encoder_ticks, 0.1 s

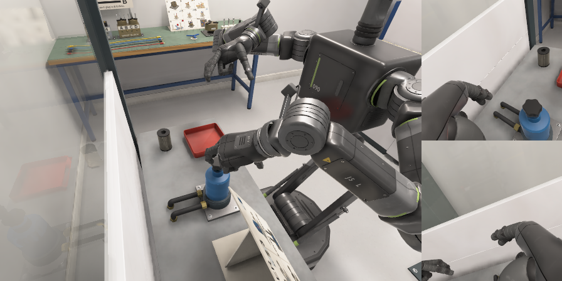R joints 84 39 -55 134 -131 85 -51, 427 -25 424, 32 79 -52, 92 -38 -2, 96, tips 15 -12 123, 23 106 124, 6 106 125, -10 40 66, -21 39 60. L joints 73 49 -47 98 89 -80 17, 493 180 307, -15 -26 -95, -84 54 -1, 96, tips 15 12 123, 23 -106 124, 6 -106 125, -10 -40 66, -21 -39 60. Torso joints 336. Base. Camera 680 515 709, -26 -70 -66, -94 34 0
3007,2494,1424,3569,563,3014,1473,96,15,-12,123,23,106,124,6,106,125,-10,40,66,-21,39,60,2873,2605,1518,3169,3056,1137,2244,96,15,12,123,23,-106,124,6,-106,125,-10,-40,66,-21,-39,60,336,0,0,2048

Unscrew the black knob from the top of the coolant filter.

3007,2495,1424,3569,563,3015,1474,96,15,-12,123,23,106,124,6,106,125,-10,40,66,-21,39,60,2941,2530,1442,3140,3075,1143,2113,96,15,12,123,23,-106,124,6,-106,125,-9,-41,67,-21,-39,60,336,0,0,2048
